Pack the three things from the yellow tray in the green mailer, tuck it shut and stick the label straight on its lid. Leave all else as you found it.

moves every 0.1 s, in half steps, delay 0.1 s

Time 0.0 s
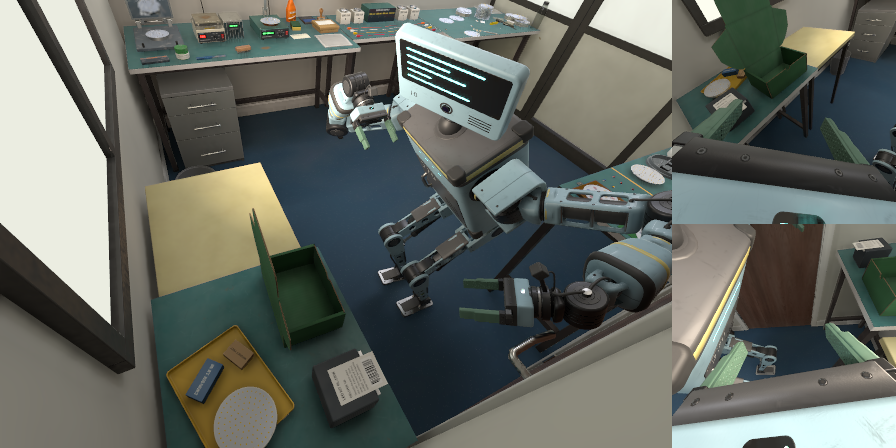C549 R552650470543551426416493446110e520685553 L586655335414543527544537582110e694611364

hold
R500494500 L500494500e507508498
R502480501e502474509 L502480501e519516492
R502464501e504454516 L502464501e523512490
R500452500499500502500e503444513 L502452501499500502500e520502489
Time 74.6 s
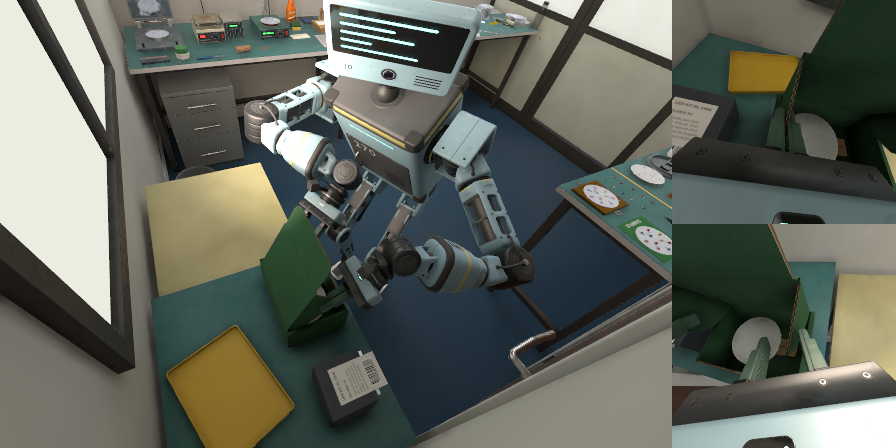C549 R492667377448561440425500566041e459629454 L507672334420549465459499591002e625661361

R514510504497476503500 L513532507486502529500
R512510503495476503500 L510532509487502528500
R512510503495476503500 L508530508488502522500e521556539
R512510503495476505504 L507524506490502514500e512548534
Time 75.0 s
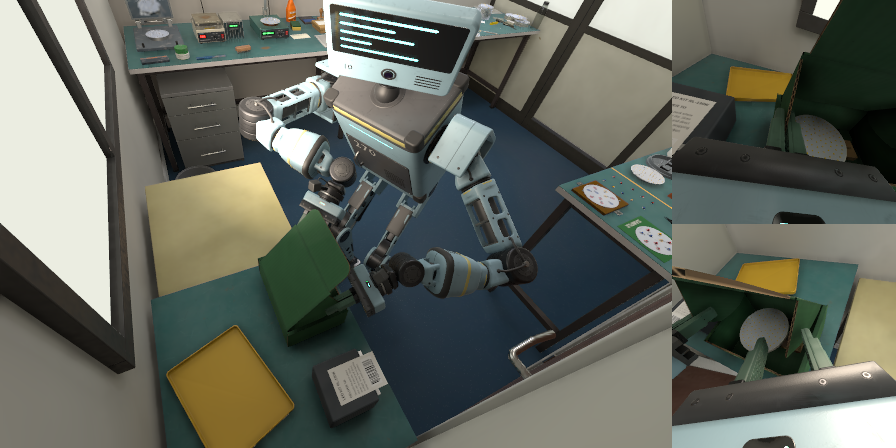C549 R495670378458558430414500551048e455629458 L510677335412526461460498591002e634670368

R515514506495472505500 L505516503494502507500
R514520508495470503500
R513520505498480501500 L502508501
R508512502500492500508
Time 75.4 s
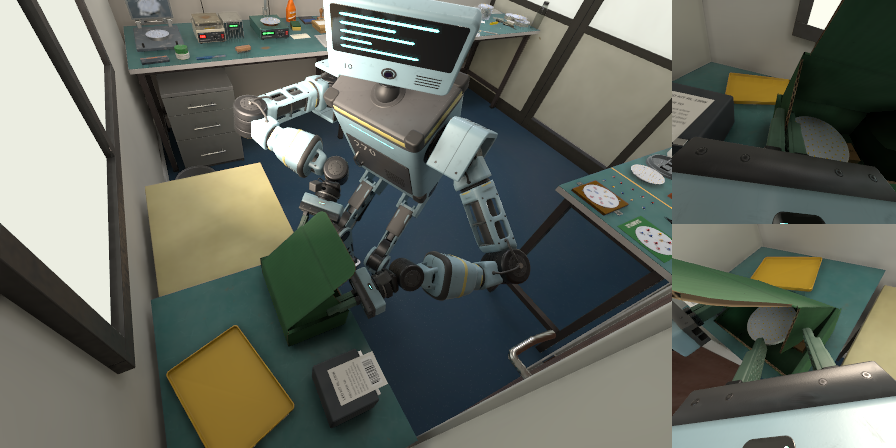C549 R498673380471554421406500534052e450631463 L510679336410519461460499592002e635677373

R506502508
R507490520501500498490
R508472539501500496500
R503458552502502494500e482470522
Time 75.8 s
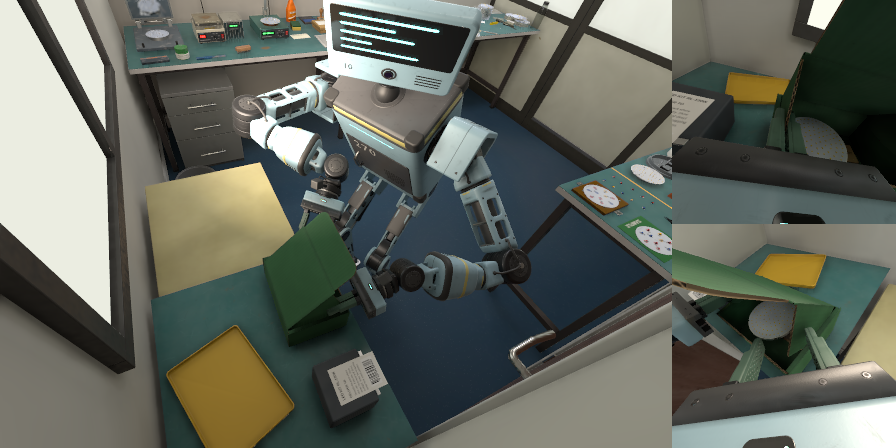C549 R500672383473555421405500533051e449632464 L511679336410519462461499592002e636677373

R468456545506504485500e462468550
R431458528510508476460
R408466505514510471460
R407480486514510471473
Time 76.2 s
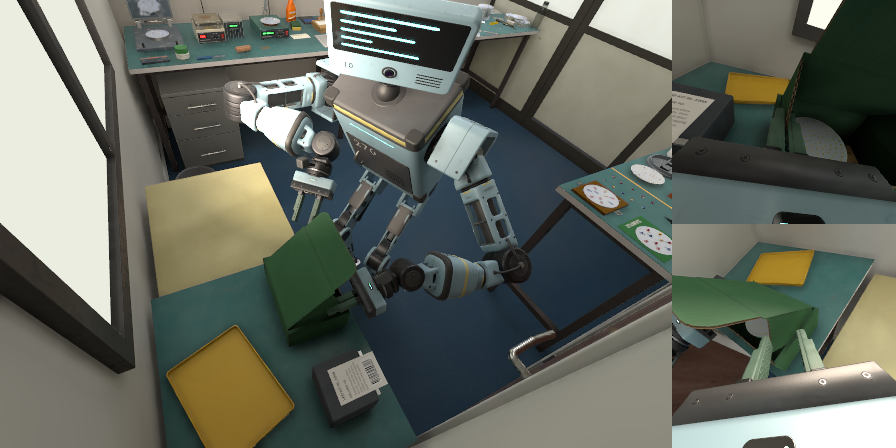C549 R491663391478562425408511537029e441626474 L511679336410519462461499592002e636676373

R418498458513510474500
R430514434512510478500
R438524422511510480500e513510474
R443528419511510482500
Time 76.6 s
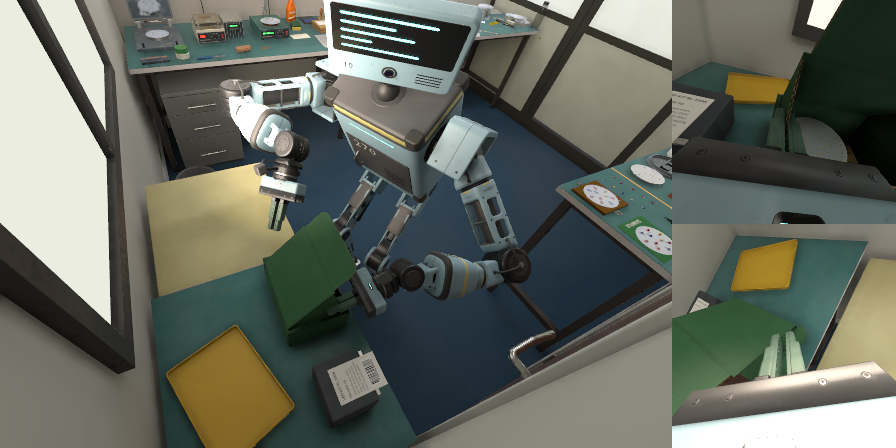C549 R474663381485572433414524545008e437628481 L511679336410519462461499592002e636676373

R464536416509510482500
R488544412509508480500
R506554413509508480500
R518556414509506482500
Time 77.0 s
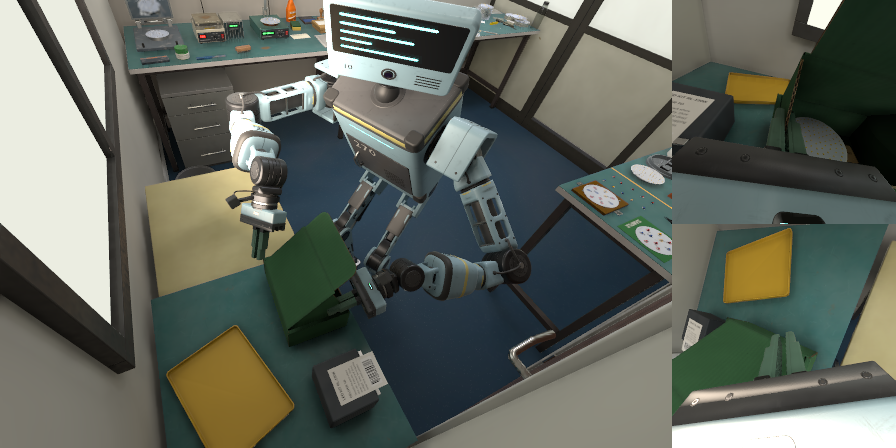C549 R467671363493579439421533552008e443632470 L511679336410519462461499592002e636677373

R523556421508506484500
R523550427508506486492
R522544446507504489500
R524538465504504493500
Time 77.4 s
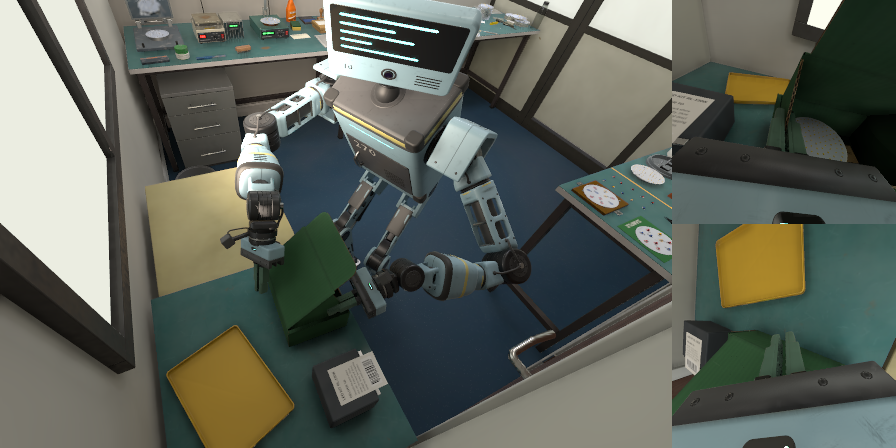C549 R471682347501583445428539558000e459639455 L511679336410519462461499592002e636677373

R521530485
R519522499 L501506498501500496512
R512514503
hold
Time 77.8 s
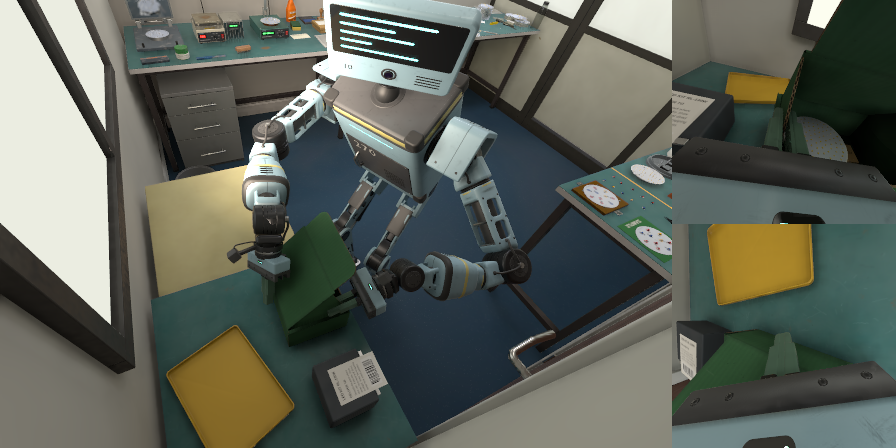C549 R476688344502584446430540559000e466642450 L511680336410520462461499592013e636677372

hold
hold
L510498503
L522494510500500500532e519506515
L544484520501502498500e542500523
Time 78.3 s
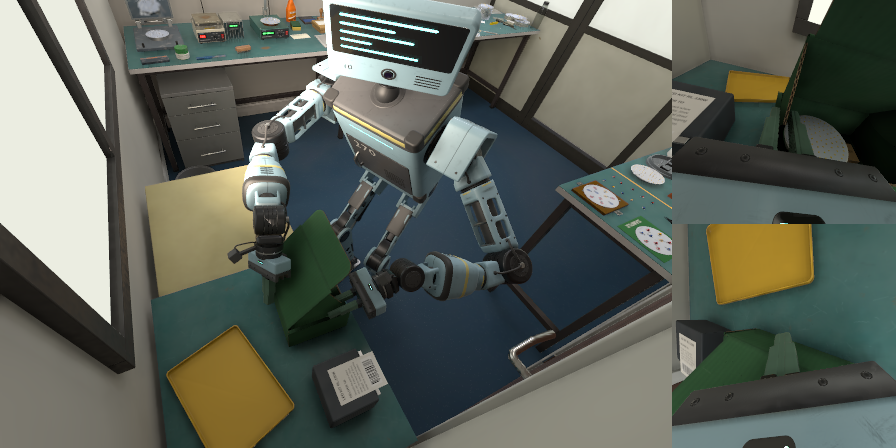C549 R476688344502584446430540559000e466642450 L511680336410521462461499592014e636676372

L563472529499506496500e562476522
L556454531494516490500e567424497
L538442528490524483500
R500502500 L529438522491526479500
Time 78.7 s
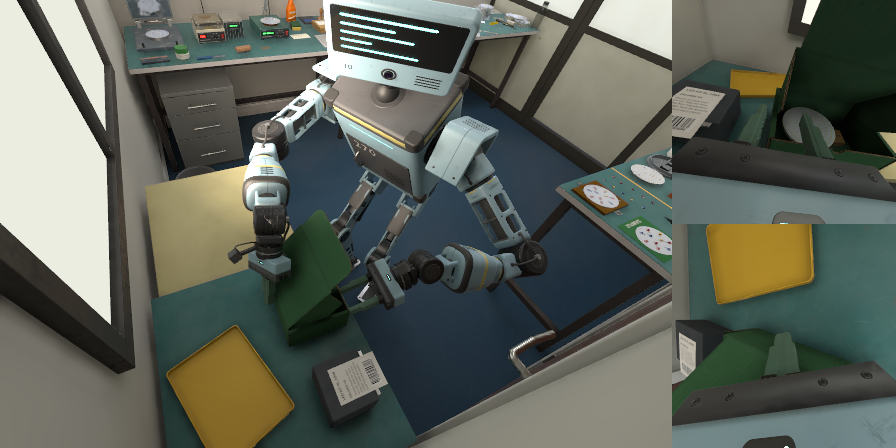C549 R476688344502584446430540559000e466642450 L523672342408525468468504595046e650662373

L527442517492526481500
L527444515492526481500
L527444517492524481500
L526444521492526481500
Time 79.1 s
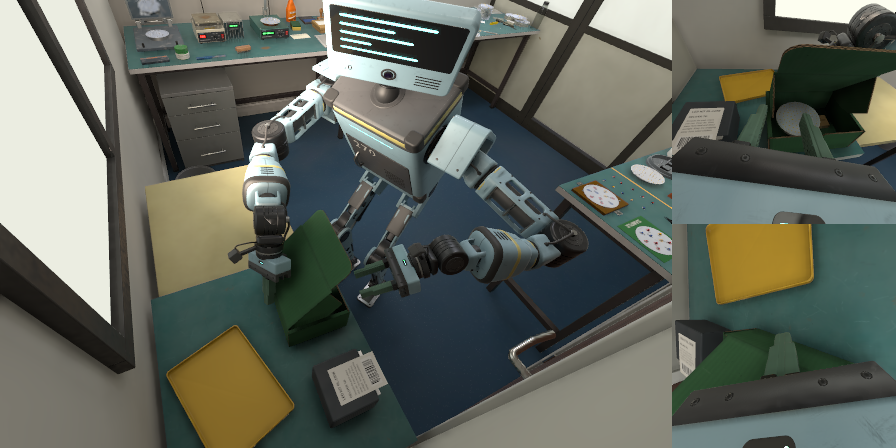C549 R476688344502584446430540559000e466642450 L529661345408535482485513598046e655645372

L522444520490528481500
L514444518491530479500
L498450514491530479500
L483458508491530479500
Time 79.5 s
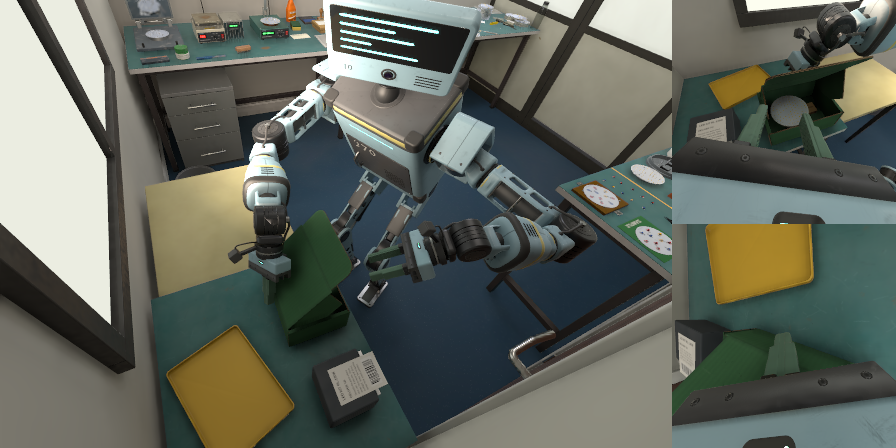C549 R476688344502584446430540559000e466642450 L533649349412548497507520598046e654642371

L474462506491530479500
L470464505491530479500
L468466504489530479500
L468468502489528479500
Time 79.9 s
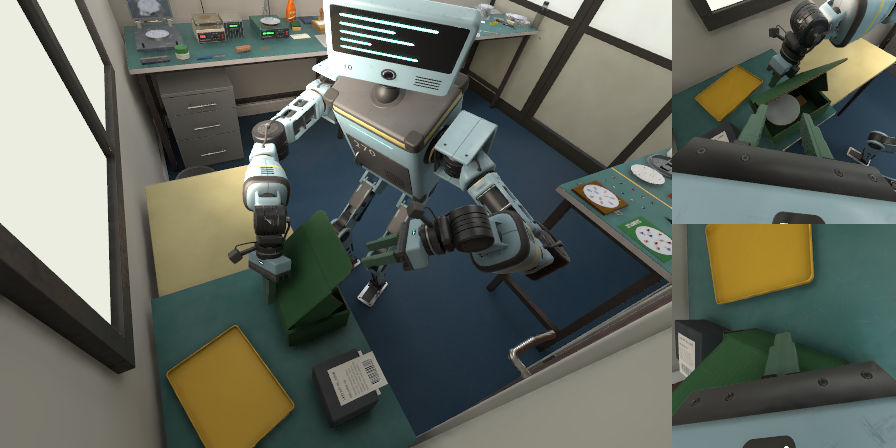C549 R476688344502584446430540559000e466642450 L529640351421561512532524592046e635647361

L470470505489528479500
L474474506491528479500e425456480
L479488509491528479500
L484500512489528479500
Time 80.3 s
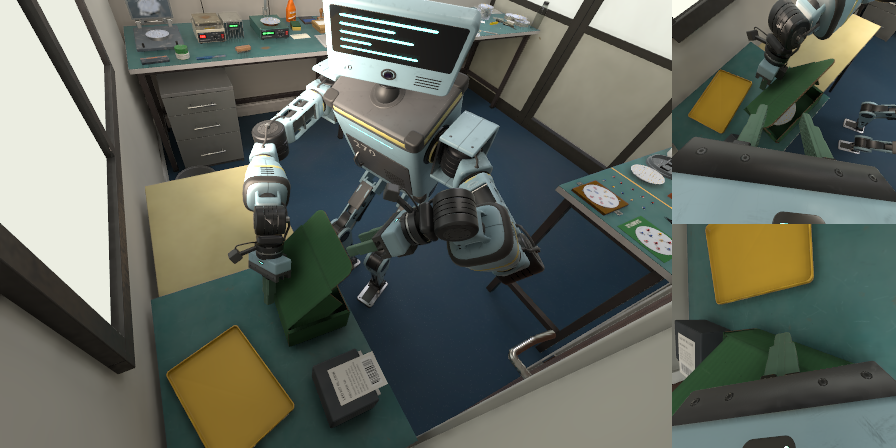C549 R476688344502584446430540559000e466642450 L522633352436573522555524580046e616641354

L488512515489530479500
L490516516491528479500
L490520516491528479500e465468499
L492520516489528479500e471458501
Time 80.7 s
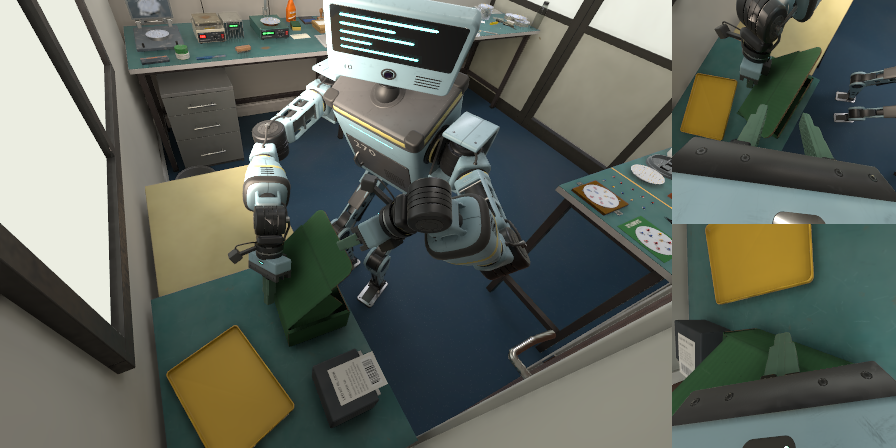C549 R476688344502584446430540559000e466642450 L519635355454584528574519564046e604636353

L494518515489528479500e468458502
L492516514491526479500e468462504
L493512511494520484500e476472504
L496508507496514491500e481486503
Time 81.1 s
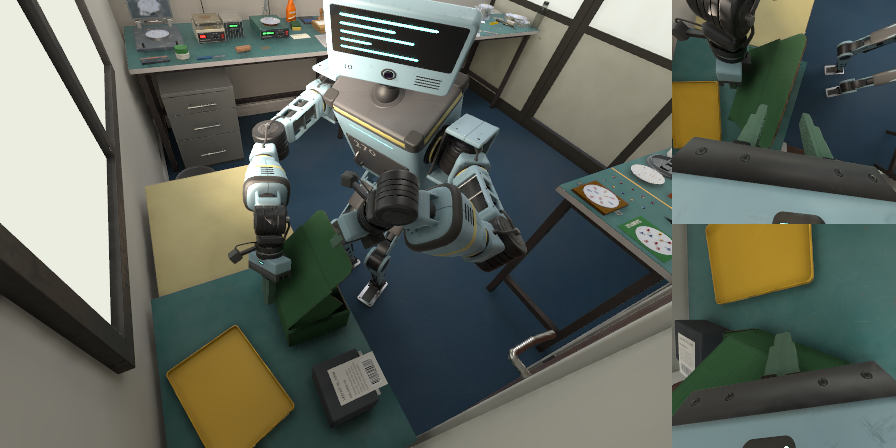C549 R476688344502584446430540559000e466642450 L518639358474592529588510546046e597628354

Re499496502 L499504502e493494502
hold
hold
hold
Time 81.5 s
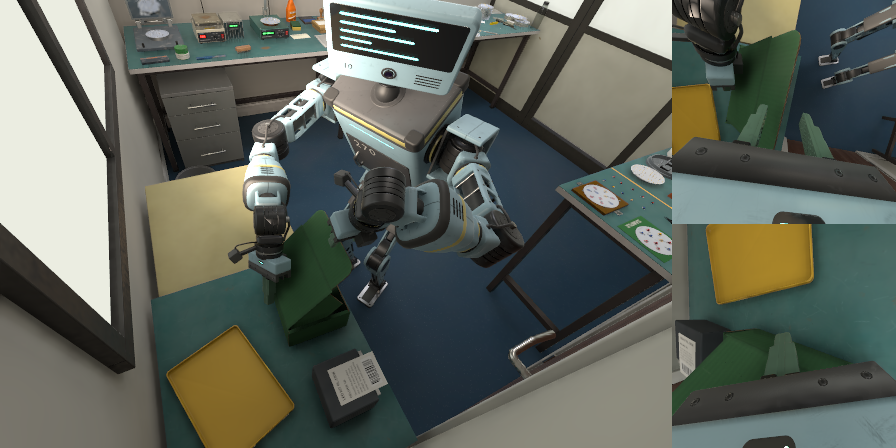C549 R476688344502584446430540559000e466642450 L517640359480594529591507540046e595626354

hold
L500502500498500499504
R498500501 L500510506498502499500e506498500
L503522513500502500506e517496498
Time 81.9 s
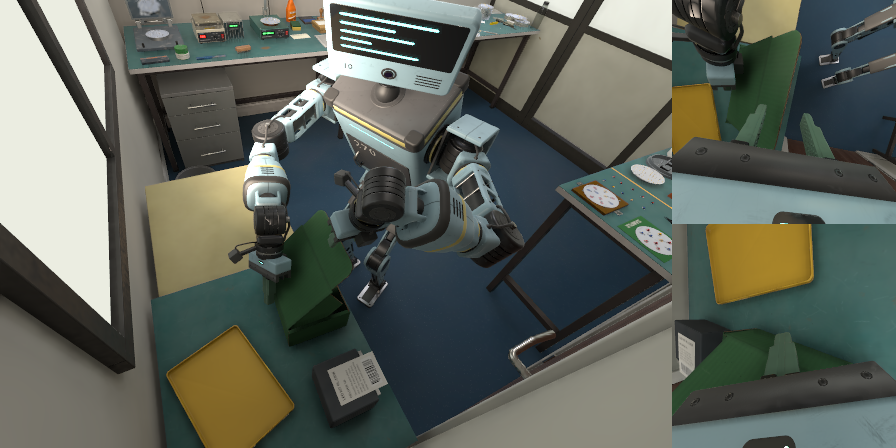C549 R476688344502584446430540559000e466642450 L517640359480594528591507540050e595625354

R499500502 L507538520500504500500e523508498
L514552526500504500500e532526496
L525564525499504504500e549534496
R499504502499502504500 L538574520499500504500
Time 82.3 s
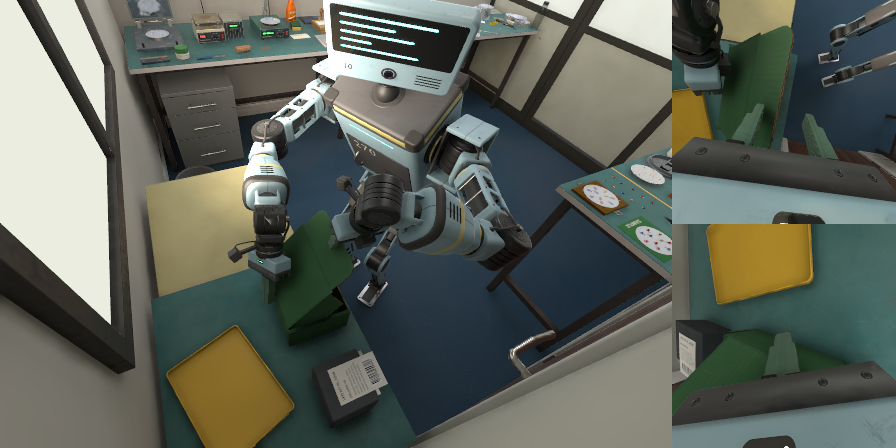C549 R476689345502584446430540559000e465642451 L519649364481594529592508538055e600627354

R499492498492500514500 L545574518498500508500
R499498498490500524500 L545584518498498508500
R497492497486500529500 L539584516496498509500
R496492499486500531500 L532582512495500511500
